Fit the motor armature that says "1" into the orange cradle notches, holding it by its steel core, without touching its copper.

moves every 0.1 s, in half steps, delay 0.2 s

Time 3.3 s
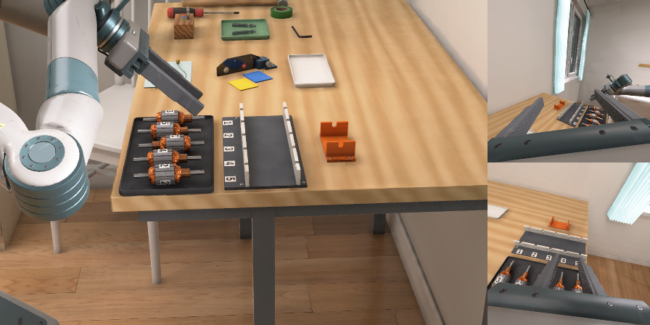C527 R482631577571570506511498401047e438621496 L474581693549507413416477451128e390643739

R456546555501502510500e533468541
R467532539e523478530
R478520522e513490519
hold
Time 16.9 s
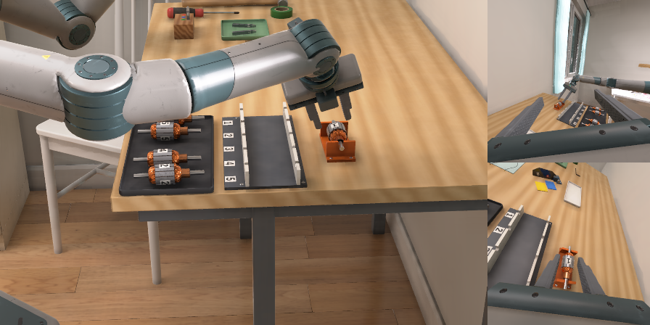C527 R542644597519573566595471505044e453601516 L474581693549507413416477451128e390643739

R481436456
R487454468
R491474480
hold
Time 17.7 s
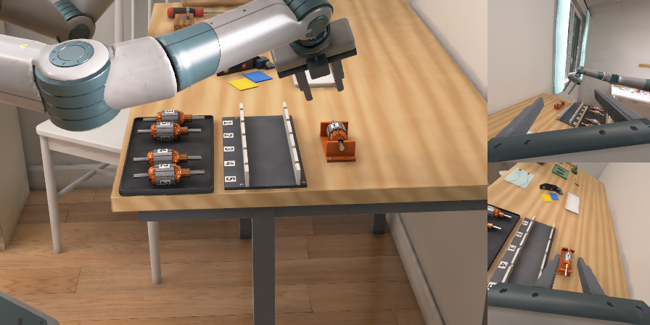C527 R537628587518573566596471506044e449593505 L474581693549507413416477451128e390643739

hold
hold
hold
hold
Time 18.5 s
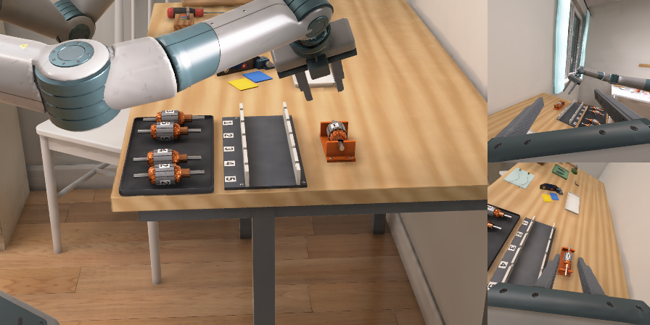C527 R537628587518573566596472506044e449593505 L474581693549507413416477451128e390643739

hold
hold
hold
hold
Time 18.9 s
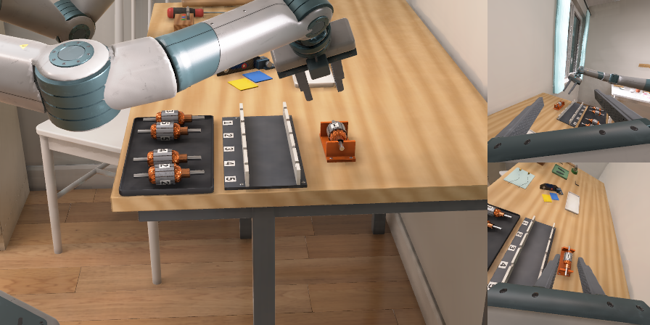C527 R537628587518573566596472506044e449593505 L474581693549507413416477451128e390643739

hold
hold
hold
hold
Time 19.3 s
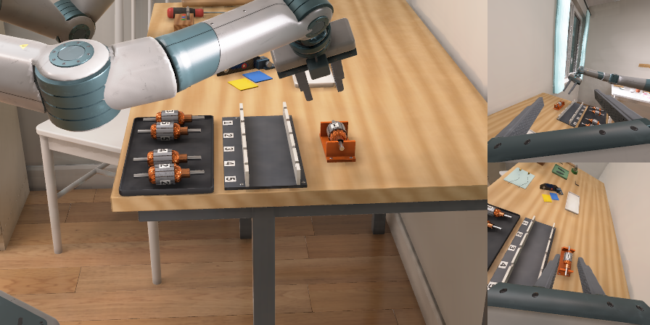C527 R537628587518573566596472506044e449593505 L474581693549507413416477451128e390643739

hold
hold
hold
hold
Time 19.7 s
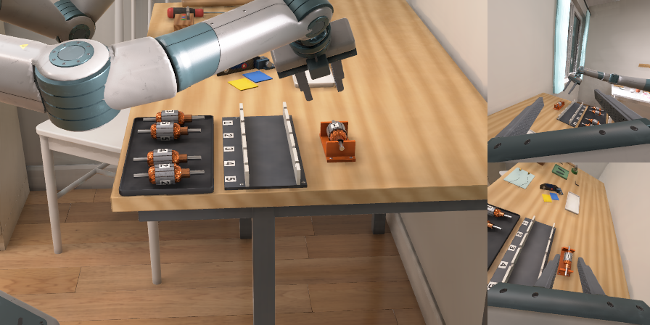C527 R537628587518573566596472506044e449593505 L474581693549507413416477451128e390643739

hold
hold
hold
hold
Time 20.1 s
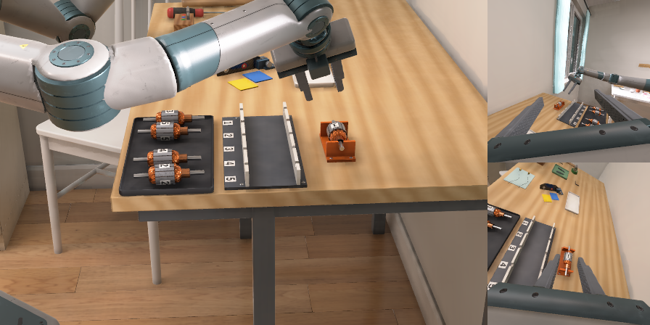C527 R537628587518573566596472506044e449593505 L474581693549507413416477451128e390643739

done
